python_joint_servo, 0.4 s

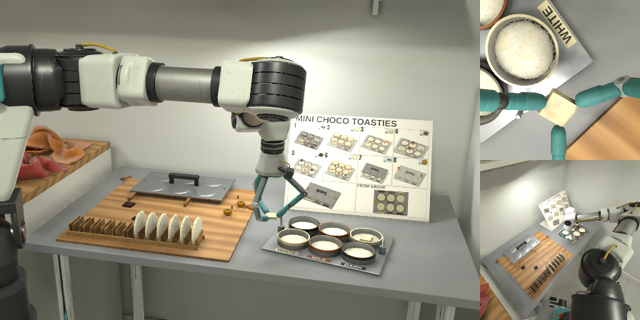R joints 87 125 -109 122 79 -69 -75, 163 -647 810, 0 0 -100, 29 96 0, 32, tips 0 -21 166, 20 11 167, -20 10 167. Torso joints 344. Base. Camera -1042 -249 1421, 92 -24 -32, -25 -97 1
arm.servo_j([1.525, 2.180, -1.910, 2.130, 1.381, -1.196, -1.301])
arm.gripper.move(0.032)
arm.move_thumb(0.000, -0.021, 0.166)
arm.move_index(0.020, 0.011, 0.167)
arm.move_middle(-0.020, 0.010, 0.167)
torso.move(0.344)
base.move(0.000, 0.000, 0.000)

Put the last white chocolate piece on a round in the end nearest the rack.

arm.servo_j([1.550, 2.180, -1.993, 1.961, 1.400, -1.124, -1.086])
arm.gripper.move(0.017)
arm.move_thumb(0.000, -0.020, 0.165)
arm.move_index(0.014, 0.010, 0.164)
arm.move_middle(-0.014, 0.009, 0.165)
torso.move(0.343)
